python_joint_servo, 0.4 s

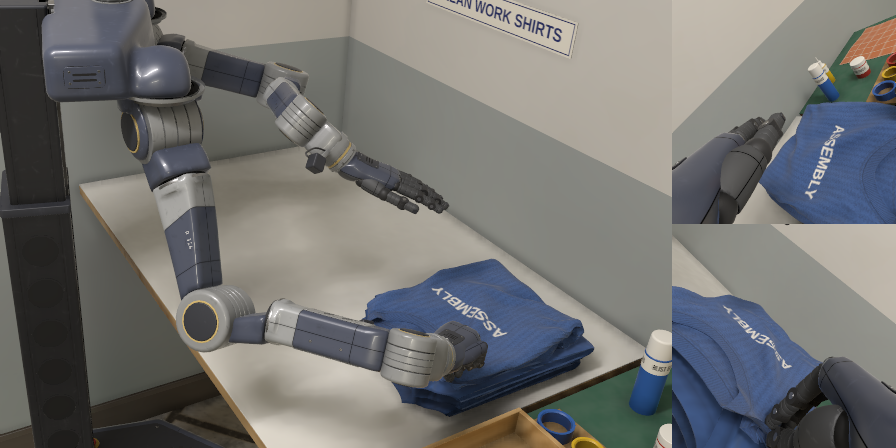R joints 72 42 -35 58 82 -83 -81, 493 -475 889, 33 24 -91, 74 54 40, 0, tips 15 38 126, 24 50 126, 6 50 126, -10 43 56, -22 42 51. L joints -16 76 -80 81 26 -82 73, 462 -224 1023, 22 -9 -97, -90 37 -24, 30, tips 55 -104 75, 27 -144 97, 4 -153 102, -17 -144 98, -40 -123 85. Torso joints 607. Base. Camera -52 -1373 1692, 30 83 -47, 95 -31 7
right.servo_j([1.262, 0.741, -0.603, 1.004, 1.439, -1.447, -1.421])
right.gripper.move(0.000)
right.move_thumb(0.015, 0.038, 0.126)
right.move_index(0.024, 0.050, 0.126)
right.move_middle(0.006, 0.050, 0.126)
right.move_ring(-0.010, 0.043, 0.056)
right.move_little(-0.022, 0.042, 0.051)
left.servo_j([-0.288, 1.328, -1.390, 1.417, 0.451, -1.429, 1.276])
left.gripper.move(0.030)
left.move_thumb(0.055, -0.104, 0.075)
left.move_index(0.027, -0.144, 0.097)
left.move_middle(0.004, -0.153, 0.102)
left.move_ring(-0.017, -0.144, 0.098)
left.move_little(-0.040, -0.123, 0.085)
torso.move(0.607)
base.move(0.000, 0.000, 0.000)

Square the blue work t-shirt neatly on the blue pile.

right.servo_j([1.271, 0.740, -0.600, 1.003, 1.439, -1.457, -1.427])
right.move_thumb(0.021, 0.082, 0.102)
right.move_index(0.018, 0.031, 0.117)
right.move_middle(0.004, 0.030, 0.113)
right.move_ring(-0.010, 0.042, 0.056)
right.move_little(-0.021, 0.041, 0.051)
left.move_thumb(0.055, -0.104, 0.074)
left.move_index(0.027, -0.143, 0.097)
left.move_ring(-0.018, -0.145, 0.098)
